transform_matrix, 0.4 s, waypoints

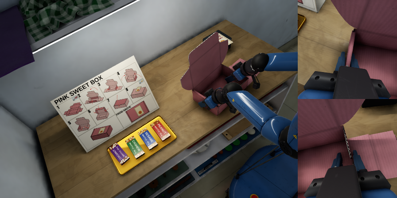R 483 -104 23, 57 -2 -82, -6 -100 -1, 36. L 487 114 29, 60 6 -80, 2 -100 -6, 17. Base. Camera 82 611 927, 55 -30 -78, -66 -72 -19
right matrix: 0.821 -0.056 0.569 0.483 -0.053 -0.998 -0.022 -0.104 0.569 -0.012 -0.822 0.023; gripper: 0.036
left matrix: 0.802 0.019 0.597 0.487 -0.021 -0.998 0.059 0.114 0.597 -0.060 -0.800 0.029; gripper: 0.017
base: 0.000 0.000 0.000

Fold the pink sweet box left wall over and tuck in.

right matrix: 0.882 -0.021 0.471 0.492 -0.014 -1.000 -0.019 -0.114 0.471 0.010 -0.882 0.058; gripper: 0.032
left matrix: 0.787 0.047 0.616 0.489 -0.014 -0.995 0.094 0.117 0.617 -0.083 -0.782 0.024; gripper: 0.023
